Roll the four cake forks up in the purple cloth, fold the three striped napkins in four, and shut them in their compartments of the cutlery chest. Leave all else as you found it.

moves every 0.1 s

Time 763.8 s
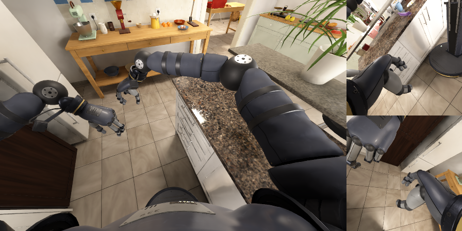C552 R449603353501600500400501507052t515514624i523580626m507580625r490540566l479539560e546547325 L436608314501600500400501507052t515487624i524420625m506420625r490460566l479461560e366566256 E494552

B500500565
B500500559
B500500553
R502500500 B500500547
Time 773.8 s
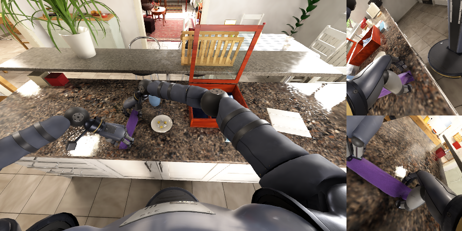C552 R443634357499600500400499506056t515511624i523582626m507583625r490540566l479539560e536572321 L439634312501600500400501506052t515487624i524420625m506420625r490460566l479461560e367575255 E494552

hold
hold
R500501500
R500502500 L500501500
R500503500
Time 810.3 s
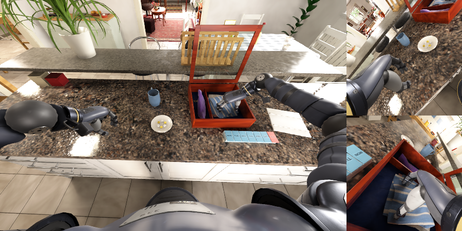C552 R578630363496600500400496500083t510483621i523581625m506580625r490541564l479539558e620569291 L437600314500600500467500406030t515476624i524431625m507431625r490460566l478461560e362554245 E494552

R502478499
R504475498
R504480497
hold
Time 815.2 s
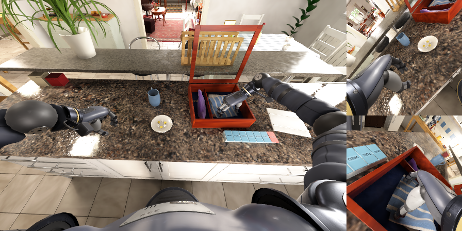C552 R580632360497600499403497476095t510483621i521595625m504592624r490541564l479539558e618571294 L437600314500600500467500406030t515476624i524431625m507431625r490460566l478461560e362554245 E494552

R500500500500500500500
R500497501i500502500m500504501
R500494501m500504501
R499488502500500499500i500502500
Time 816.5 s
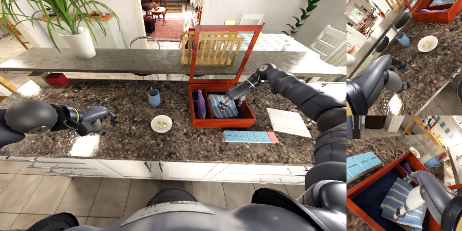C552 R580622361497600499403497476096t510483621i521599625m504597626r490541564l479539558e618568295 L437600314500600500467500406030t515476624i524431625m507431625r490460566l478461560e362553245 E494552

R500486500e500486500 L500487500e500486500
R500481500e500481500 L500481499e500481500
R500477499e501480499 L500477499e500480500
R500476499e501480499 L500476500e500481500
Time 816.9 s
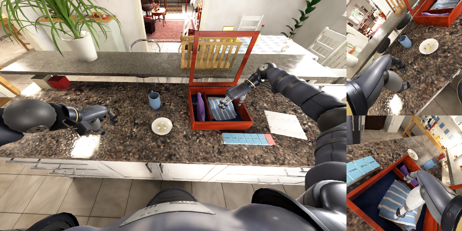C552 R580620361497600499403497476096t510483621i521599625m504597626r490541564l479539558e618567295 L437599314500600500467500406030t515476624i524431625m507431625r490460566l478461560e362553245 E494552

R500479500e500481500 L500479500e500481500
R500481500e500481500 L500481500e500480500
R500482500e500481500 L500482500e500481500
R500482500e500481500 L500482500e500482500
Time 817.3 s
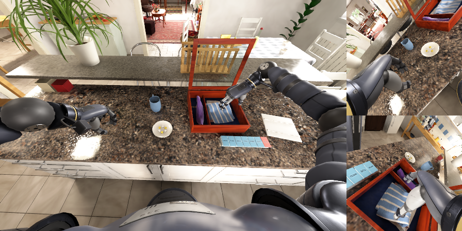C552 R580620361497600499403497476096t510483621i521599625m504597626r490541564l479539558e618567295 L437598314500600500467500406030t515476624i524431625m507431625r490460566l478461560e362553245 E494552

R500481500e500481500 L500481500e500482500
R500481500e500482500 L500481500e500482500
R500482500e500483500 L500482500e500482500
R500483500e500483500 L500483500e500483500
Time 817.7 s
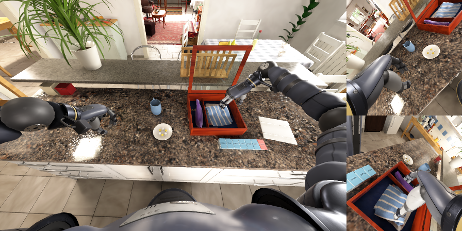C552 R580620361497600499403497476096t510483621i521599625m504597626r490541564l479539558e618567295 L437598314500600500467500406030t515476624i524431625m507431625r490460566l478461560e362553245 E494552

R500484500e500483500 L500484500e500483500
R500484500e500484500 L500484499e500483500
R500485500e500485500 L500485499e500484500
R500485500e500485500 L500485500e500486500
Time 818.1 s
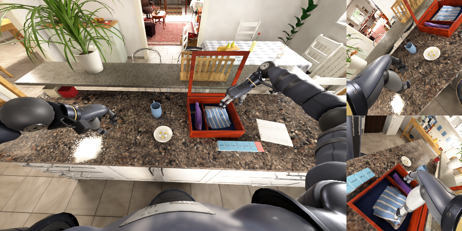C552 R580620361497600499403497476096t510483621i521599625m504597626r490541564l479539558e618567295 L437598314500600500467500406030t515476624i524431625m507431625r490460566l478461560e362552245 E494552

R500485500e500485500 L500485500e500486500
R500486500e500485500 L500486500e500485500
R500485500e499484499 L500485500e499484500
R500485500e499483500 L500485500e500482500
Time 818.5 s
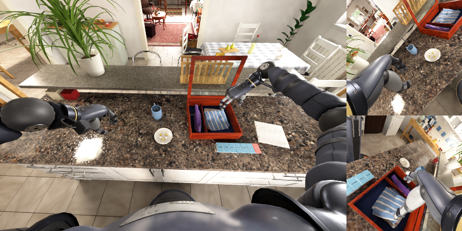C552 R580620361497600499403497476096t510483621i521599625m504597626r490541564l479539558e618567295 L437598314500600500467500406030t515476624i524431625m507431625r490460566l478461560e362553245 E494552

R500489500e499485500 L500490500e500484500
L500496500
hold
hold
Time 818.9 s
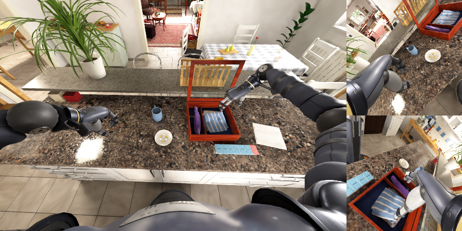C552 R580622361497600499403497476096t510483621i521599625m504597626r490541564l479539558e618568295 L437601314500600500467500406030t515476624i524431625m507431625r490460566l478461560e362554245 E494552

hold
hold
R499495501500503501500t505514504i503496500m502496500r500500502l500500502
R499491502501507502500t505522504i503488500m502489500
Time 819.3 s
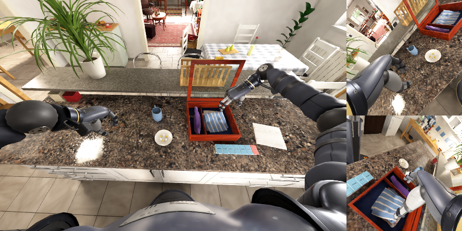C552 R580621362497600499403497478096t511485621i522598625m505596626r490541565l479539558e618568295 L437600314500600500467500406030t515476624i524431625m507431625r490460566l478461560e362554245 E494552

R499487504501512503500t504520503m502489500
R499484506501515503500t501513501i500489500m500488500
R498481507501516504500t500511500i500495500m500495500
R498481507502516504500t500510500i500495500m500495500
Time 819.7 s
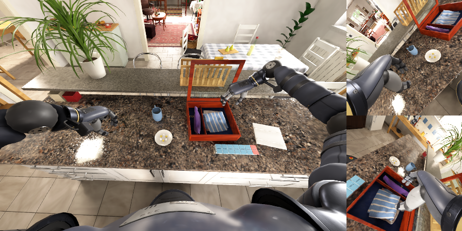C552 R579615364492600501400492498062t515507625i524584626m506583626r490541566l478539560e621566291 L437600314500600500467500406030t515476624i524431625m507431625r490460566l478461560e362554245 E494552

R498482506502517504500t500503500i500495500m500497500
R498482506501517504500t500503500
R498482506501516504500t500501500i500499500
R498482507502516504500t500508499i500497500m500496499r500500498l501500498
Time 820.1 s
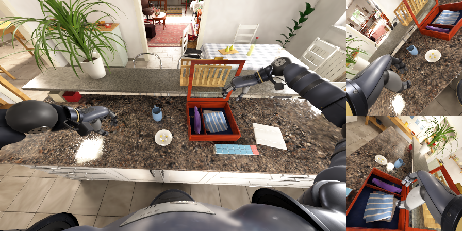C552 R578607367487599506404486522052t515512625i524580626m506580626r490541566l478539560e625564286 L437600314500600500467500406030t515476624i524431625m507431625r490460566l478461560e362553245 E494552

R498482507502516504500t500501500i500499500m500498500r500499500l501500500
R498482507501516504500t500508499i500495499m500496499r500500499l500500499
R498482506501516504500t500498500i500501500m500502500r500500501l500500501
R497482506501516504500
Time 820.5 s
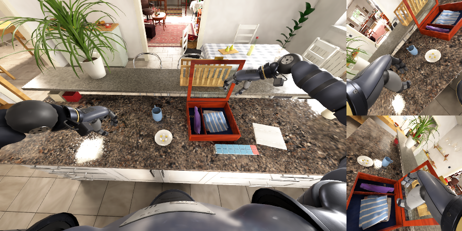C552 R577599370484598511413480545043t515518624i524577625m506577625r490540565l479539559e628562281 L437600314500600500467500406030t515476624i524431625m507431625r490460566l478461560e362553245 E494552

R497482506502517504500
R497482507502517504500e505492492
R497481509501516504500e503490496
R496481512501516504500
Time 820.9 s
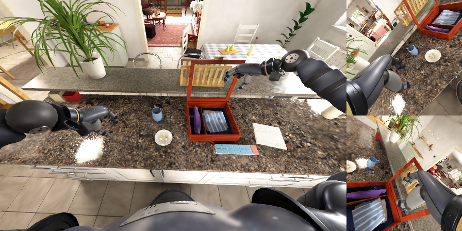C552 R576591374482597518428474564050t515515624i524579626m506579625r490540566l479539560e630559278 L437600314500600500467500406030t515476624i524431625m507431625r490460566l478461560e362553245 E494552

R495481516503516503500
R494480520505516503500
R492478523506516503500
R492478525505516502500
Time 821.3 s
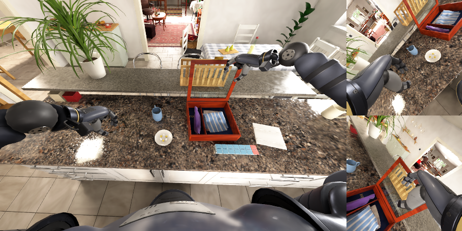C552 R573582383483594528447467578050t515514624i524579626m506579625r490540566l479539560e629557280 L437600314500600500467500406030t515476624i524431625m507431625r490460566l478461560e362554245 E494552

R491477527505516502500
R492477528505516502500
R492478527505516503500
R492478527506516503500
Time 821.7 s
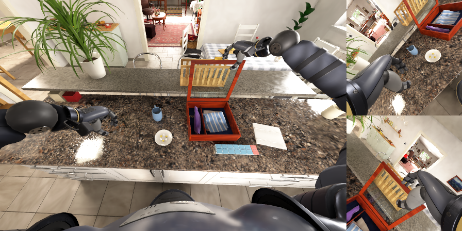C552 R570572395487592538467460585050t515514624i524579626m506579625r490540566l479539560e624555288 L437600314500600500467500406030t515476624i524431625m507431625r490460566l478461560e362553245 E494552

R492478527506516502500
R492478526505516502500
R493482521504513502500
R494487515503509501500
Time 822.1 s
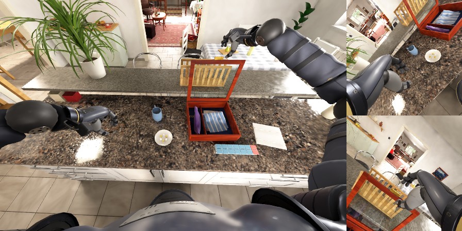C552 R567563406494588547488453587050t515514624i524579626m506579625r490540566l479539560e617554298 L437600314500600500467500406030t515476624i524431625m507431625r490460566l478461560e362553245 E494552

R498494508502505500500
R500498502
hold
hold
